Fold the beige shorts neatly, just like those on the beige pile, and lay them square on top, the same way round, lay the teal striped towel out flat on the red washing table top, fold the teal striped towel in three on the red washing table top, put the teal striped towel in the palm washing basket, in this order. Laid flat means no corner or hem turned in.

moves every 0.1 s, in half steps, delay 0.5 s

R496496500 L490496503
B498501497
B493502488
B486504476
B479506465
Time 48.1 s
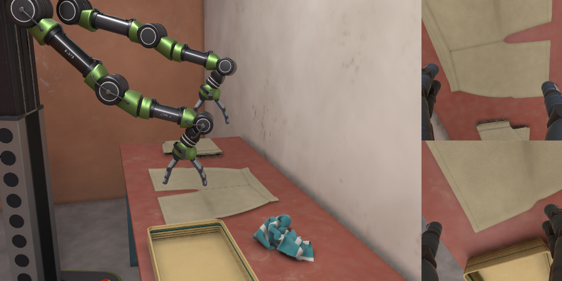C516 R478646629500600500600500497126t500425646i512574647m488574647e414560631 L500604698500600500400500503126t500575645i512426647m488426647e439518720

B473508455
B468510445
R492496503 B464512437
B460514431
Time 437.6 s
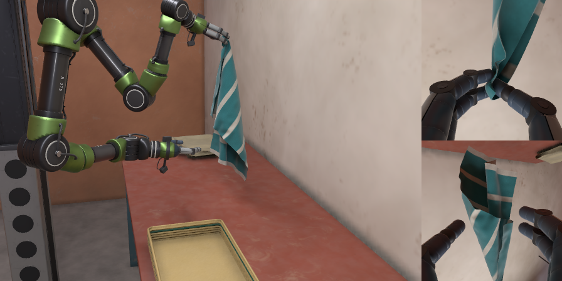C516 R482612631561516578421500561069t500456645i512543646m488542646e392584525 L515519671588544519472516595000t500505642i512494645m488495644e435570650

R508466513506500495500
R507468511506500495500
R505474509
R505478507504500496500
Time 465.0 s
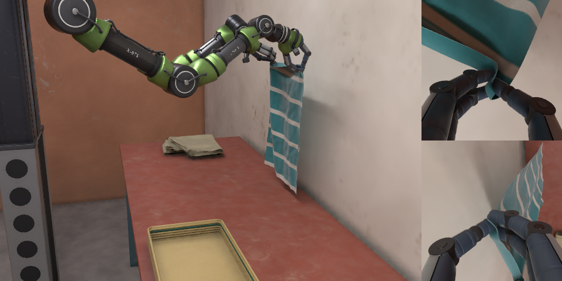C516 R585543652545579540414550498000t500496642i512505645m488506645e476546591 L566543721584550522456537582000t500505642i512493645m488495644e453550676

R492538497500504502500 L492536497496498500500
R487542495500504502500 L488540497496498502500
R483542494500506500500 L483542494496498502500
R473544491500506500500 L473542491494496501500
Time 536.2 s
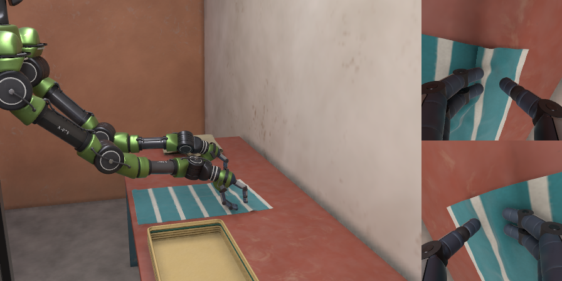C516 R530675645555584501416555498028t500477646i512522647m488522646e411615604 L513667707544588516580454539020t500519646i512481647m488482647e388618684

R477500493 L477498495 B509500500
R475502493 L477498493 B510500500
R473502491i500500501 L475500493 B510500500
R471502491 L473498491 B511501500
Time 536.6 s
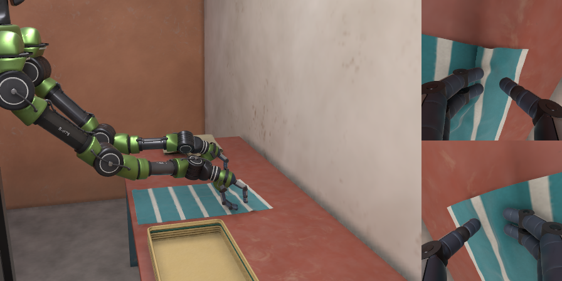C516 R530675646555584501416555498028t500477646i512523646m488522647e411617604 L513668707544588516580454539020t500519646i512481647m488482647e388620684

R469500489 L471498491 B512501500
R467500490m500504500 L471498491 B512500500
R467500490 L469500491 B513500500
R464500488 L467498490 B514500500
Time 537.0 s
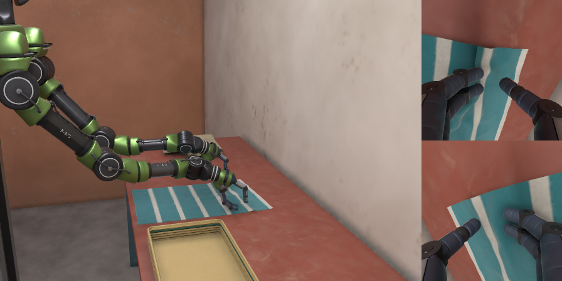C516 R530675646555584501416555498028t500477646i512523646m488522647e411620603 L513668707544588516580454539020t500519646i512481647m488482647e388623684

R462500488i500501500 L463500490 B515500500
R460502488 L463500490 B515500500
R460502488 L462500488 B516500500
R460500488 L460498488 B516500500
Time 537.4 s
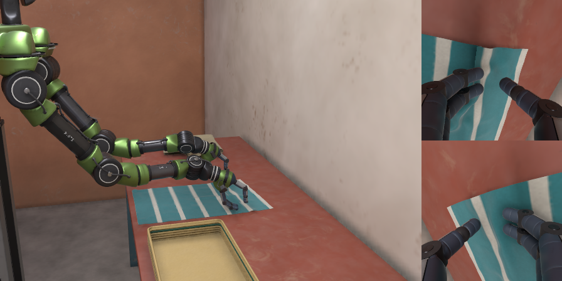C516 R530675646555584501416555498028t500477646i512522647m488522647e410625602 L513668707544588516580454539020t500519646i512481647m488482647e388626685

R460500488i500501500 L460498488 B516501500
R458500489 L460500488 B516501500
R456500489m500502501 L458500489 B517500500
R456500487 L460498488 B517500500
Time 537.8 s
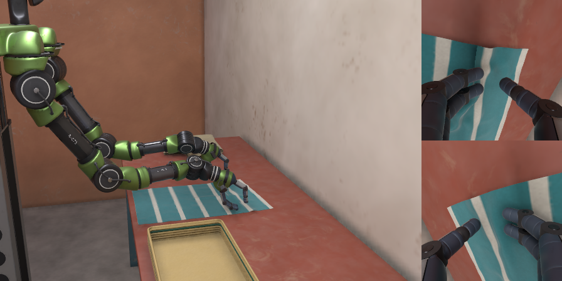C516 R530675645555584502416555498028t500477646i512522647m488523646e410630601 L513668707544588516580453538020t500519646i512481647m488482647e388630686

R458500487 L458498487 B517500500
R458500487 L458498487 B517500500
R456500487 L458500489 B517500500
R456502487 L460500488 B516501500
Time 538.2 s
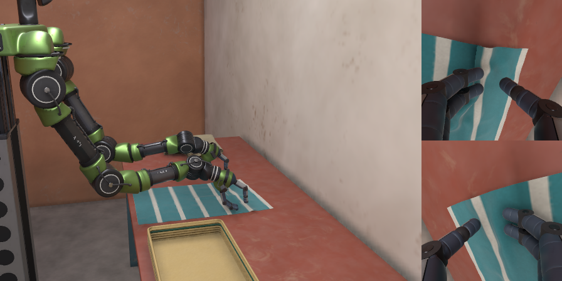C516 R530675645555584501416555498028t500477646i512522647m488523646e411635600 L513668707544588516580454539020t500519646i512481647m488482647e389635687

R458500489m500502501 L461498490 B516501500
R458500489 L460498488 B516500500
R460500488 L460500488 B516500500
R462500488500502500500 L464500488 B515500500
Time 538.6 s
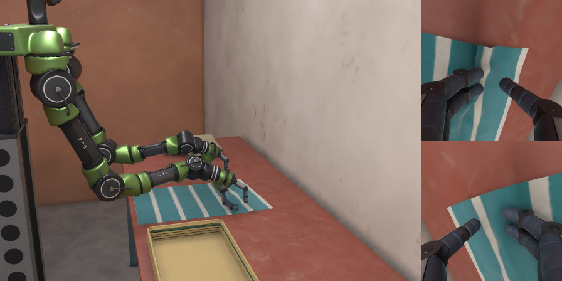C516 R531675645555584502416555498028t500477646i512522647m488523647e412637598 L513667706544588516580453539020t500519646i512481647m488482647e389637688

R462500488 L465500490 B515500500
R463500490 L465498490 B514500500
R465500490 L465498490 B514500500
R467500492 L469498491 B513500500
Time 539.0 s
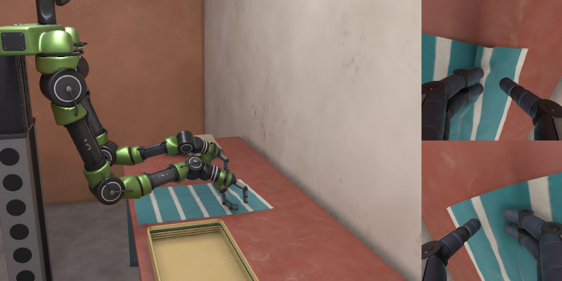C516 R530675645555584501416555498028t500477646i512522647m488522647e412640597 L513667707544588516580453539020t500519646i512481647m488482647e389639689

R469500491 L471498491 B512500500
R471500491 L473500491 B511501500
R473500491 L473498491 B510501500
R475500493 L475500493 B509500500
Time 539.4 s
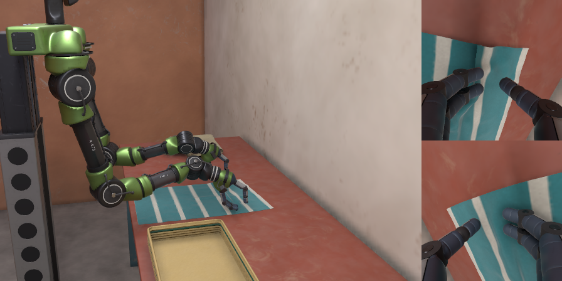C516 R530675645555584501416555499028t500477646i512522647m488522647e413641596 L513668706544588516580454538020t500519646i512481647m488482647e389641691

R477500493 L477498495 B509500501
R479500492m500503500 L479500494 B508500501
R481500496 L483498496 B506500500
R483500496 L485498496 B505500500
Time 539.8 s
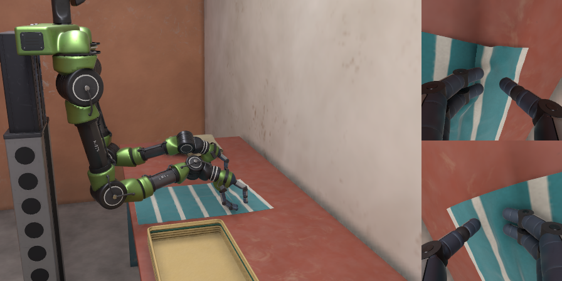C516 R530675645555584501416555499028t500477646i512522647m488522647e414642595 L513668706544588516580454539020t500519646i512481647m488482647e389642692

R485500496 L487498495 B505500500
R490500497i500501500m500503501 L490500497 B504500500
R494500499 L494500499
R494500499
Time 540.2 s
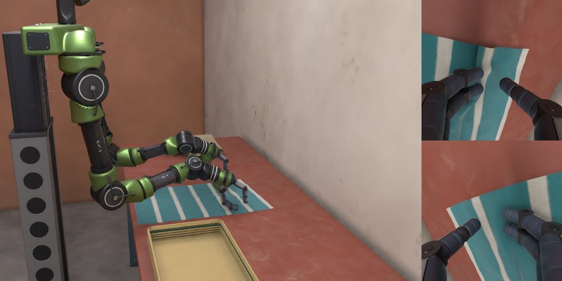C516 R530675645555584501416555499028t500477646i512522647m488522647e415643594 L513668706544588516580454539020t500519646i512481647m488482647e389643693

hold
Rm500504501
L498498500
hold
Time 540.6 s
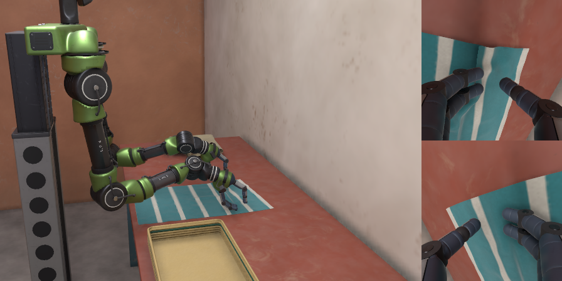C516 R530675645555584501416555499028t500477646i512522646m488522646e415643593 L513668706544588516580454539020t500519646i512481647m488482647e389643693

hold
Ri500501501 L506500503500500502500
L517498506498500504500
L527498509497500506500
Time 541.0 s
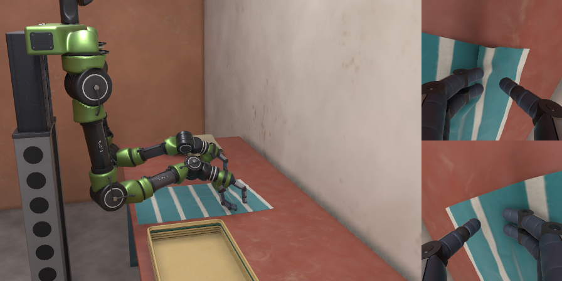C516 R529675645555584501416555499028t500477646i512522646m488522646e414643593 L512668706544588516580454539020t500519646i512481647m488482647e389643693

L531500511497500508500
Ri500502500 L536500514497500508500
L538500514495500511500
L540500516495500511500
Rm500504502 L540500516495500511500
L540504516495502511500
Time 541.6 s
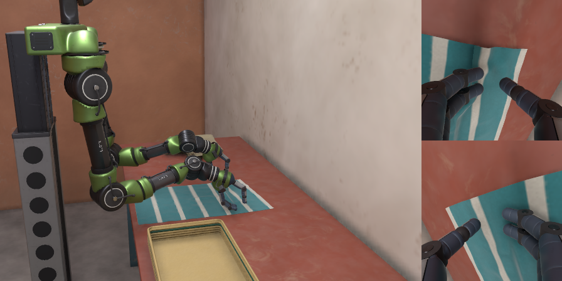C516 R529675645555584501416555499028t500477646i512521647m488522646e414643593 L516668708541590515581456539020t500519646i512481647m488482647e395642694

L538508516495500511500
L534516516495500511500
L532524513495500511500
Ri500501501 L525528511497502508500
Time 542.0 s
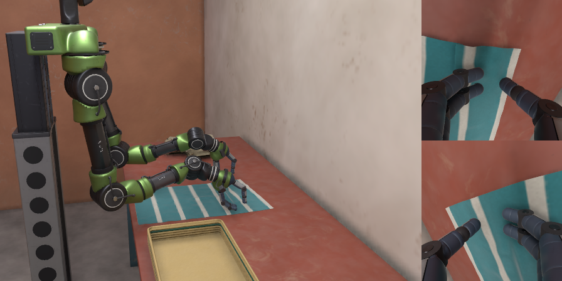C516 R529675645555584501416555499028t500477646i512522646m488522646e414643593 L523668710535593513584463540020t500519646i512481647m488482647e405640694

L521528510497500506500
Rm500504501 L517524506498500504500
L510522503
L506512501
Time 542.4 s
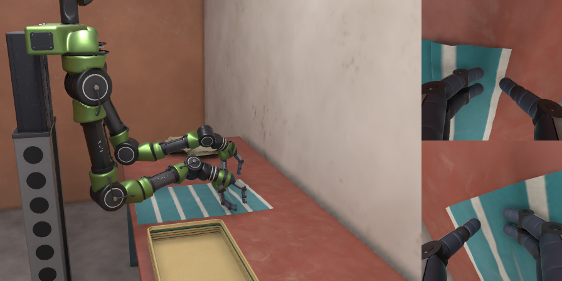C516 R529675645555584501416555499028t500477646i512522646m488522647e414643593 L529671713529595509586470541020t500519646i512481647m488482647e414637696

Rm500504500
Ri500501500 L502500500
L506500499
L510500501
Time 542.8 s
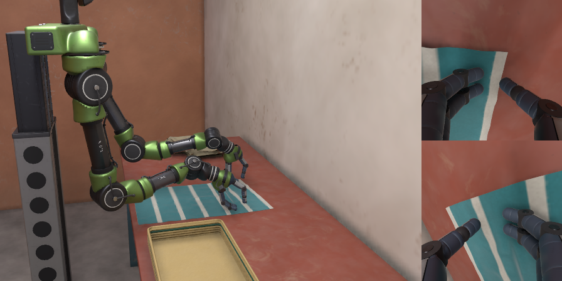C516 R529675645555584501416555499028t500477646i512522647m488522647e414643593 L533676715524597508587475541020t500519646i512481647m488482647e419634697

Rm500504501 L512500501
L516500500
L518500500i500500501
L518500502
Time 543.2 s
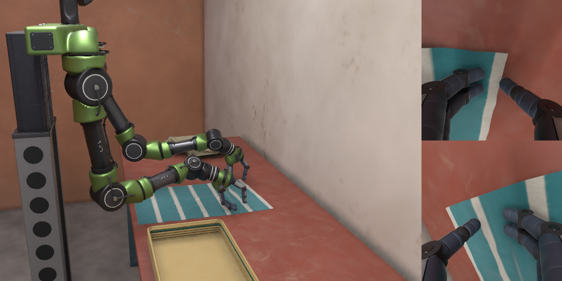C516 R529675645555584501416555499028t500477646i512522647m488522646e414643593 L534677715524597508587475541019t500519646i512482646m488482647e419634697

L518500502
L518500502i500499501m500499500
L518500500
Ri500502500 L518500500i500498501
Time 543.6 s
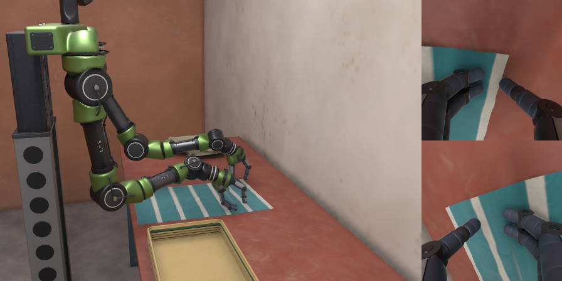C516 R529675645555584501416555499028t500477646i512522647m488522646e414643593 L537677715524597508587475541019t500519646i512482646m488483647e422633697

L516500500
L514500500
L510500501
hold
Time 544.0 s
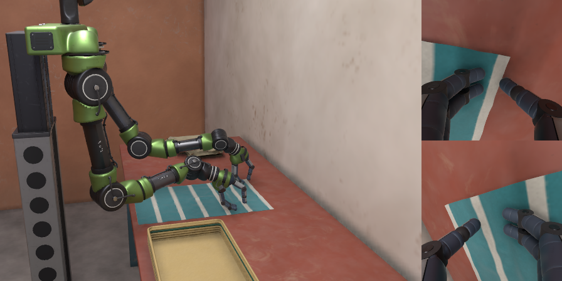C516 R529675645555584501416555499028t500477646i512522647m488522646e414643593 L540677715524597508588475541019t500519646i512483647m488482647e425631697

Rm500504502 Li500498500
hold
Li500497500
hold
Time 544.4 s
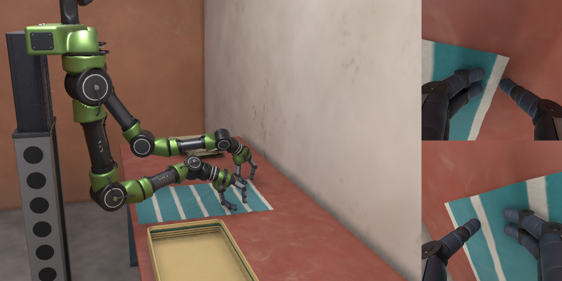C516 R529675645555584501416555499028t500477646i512522646m488522646e414643593 L543677716524597508588475541019t500519646i512483647m488482647e428629697

R500498500
R500492500i500500501 Li500498501
R502484500
R506478501500500502500i500499500m500503500
R510478503500498504500m500499499
R519484504501498508500m500497499
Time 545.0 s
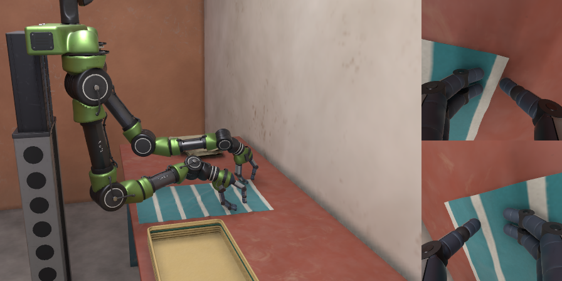C516 R529675645555584501416555499028t500477646i512523646m488522647e414643593 L544677716524597508587475541020t500519646i512482646m488482647e429629698

R527488503501496512500m500497499
R536492502502494514500
R545492503502494516500
R549494505502494518500
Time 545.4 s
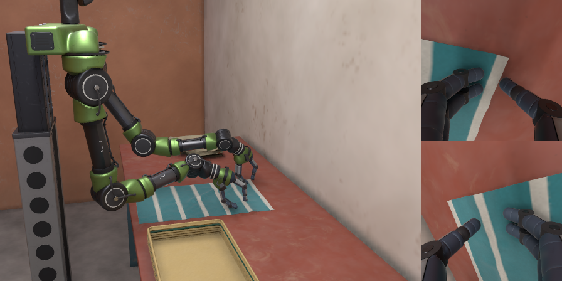C516 R530672645554584501416554499030t500477646i512522647m488525648e416643594 L544677716524597508587475541020t500519646i512482646m488482647e429629697

R553494504502494520500
R553496504502494518500
R549498507502496516500
R547502507500498514500
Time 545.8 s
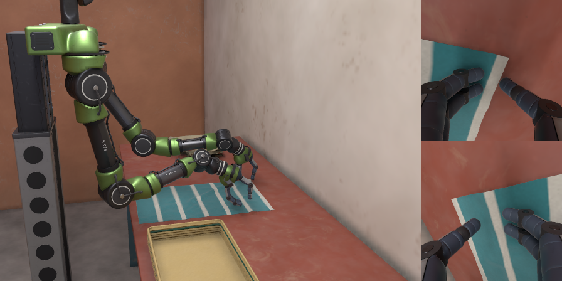C516 R536671646547588503412547496028t500477646i512522647m488523647e422642597 L544677716524597508587475541020t500519646i512482646m488482647e429629697

R545506507499500512500 Li500498502
R543512505499500512500
R537514506499500510500
R531514507499500508500 Li500498501
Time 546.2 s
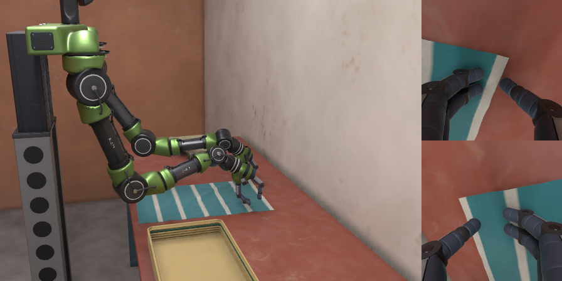C516 R546671647536593506407536494028t500477646i512522647m488523647e434638602 L544677716524597508587475541020t500519646i512482646m488482647e429629697

R523516505499500506500
R516516502500500504500
R510516501
R504512502
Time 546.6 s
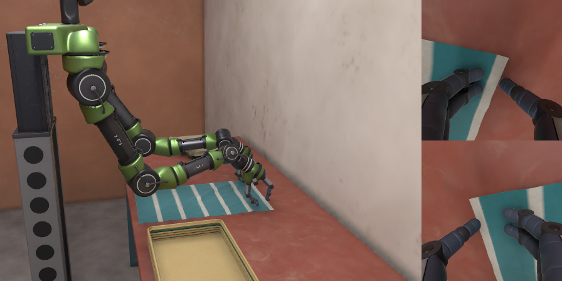C516 R554673648528596505404529493028t500477646i512522647m488523647e444634606 L544677716524597508587475541020t500519646i512482647m488482647e429629697

Li500498500
R502502500
R504502500 L500502500
R508502499
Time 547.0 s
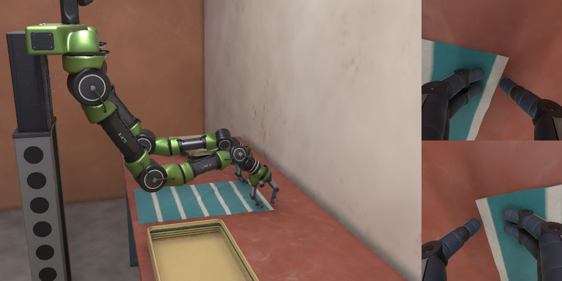C516 R557676649525597505404525493028t500477646i512522647m488523647e448631607 L544677716524597508588475541020t500519646i512482647m488482647e429629697

R508502501 Li500497501
R508502501
R508502501i500502501
R508502499
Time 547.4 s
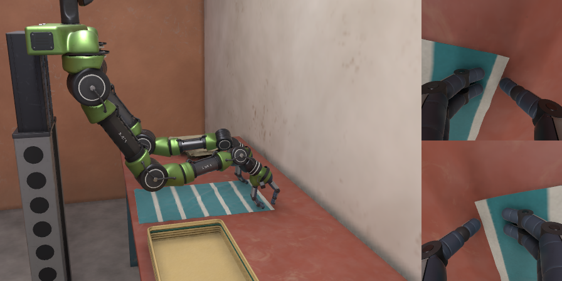C516 R558677649525597505404526493028t500477646i512521646m488522647e449631608 L544677716524597508588475541019t500519646i512482646m488482647e429629697

R506502499
R504502500m500499500
hold
hold
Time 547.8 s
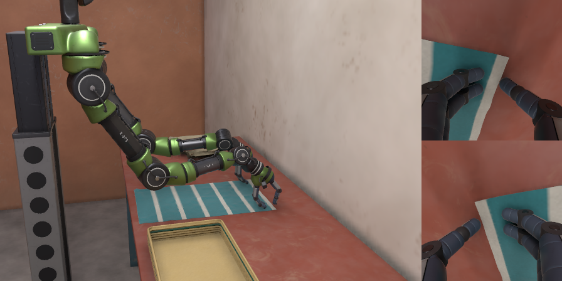C516 R560677649525597505404526493028t500477646i512521646m488522647e450630608 L544677716524597508587475541020t500519646i512482646m488482647e429629697

Ri500503501
hold
Rt500501500i500501501 L498500500t500503500i500494501m500497500
R498496500i500500501 L498494500
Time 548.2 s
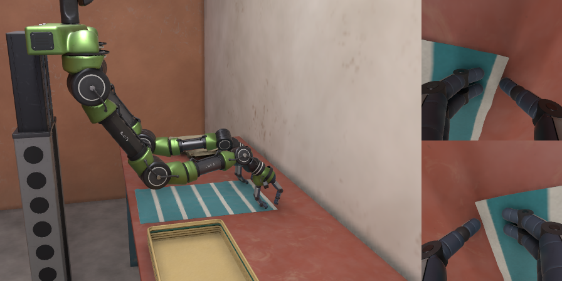C516 R561677649525597505404526493027t500477646i512521646m488522647e451629608 L544677716524597508587475541020t500519646i512482646m488482647e429629697

R498488500 L498486500t500503500i500493501
R498478500500498502500 L500476500498500502500
R498468500500498504500 L498468498i500499500
R498462498499500508500 L498460500497500506500i500502500
R498460498499500512500 L496460502495500511500i500503500
R498458498498500516500i500499499 L498458504494500515500
R500460496498500516500 L496458504492502515500
